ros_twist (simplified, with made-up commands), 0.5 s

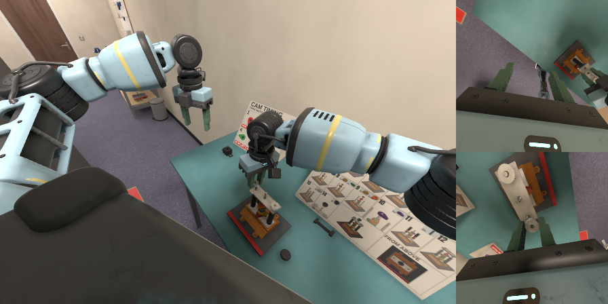R 420 107 191, -1 0 -100, -81 59 1, 26. L 449 343 334, 0 0 -100, 1 -100 0, 70. Base. Camera 92 39 598, 68 35 -65, 46 -89 0

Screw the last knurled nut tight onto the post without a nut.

right_twist: {linear: {x: 0.006, y: -0.013, z: -0.014}, angular: {x: -0.01, y: -0.02, z: 0.00}}
right_gripper: {position: 0.020}
left_twist: {linear: {x: 0.000, y: 0.000, z: 0.000}, angular: {x: 0.00, y: 0.00, z: 0.00}}
left_gripper: {position: 0.070}
cmd_vel: {linear: {x: 0.000, y: 0.000}, angular: {z: 0.000}}
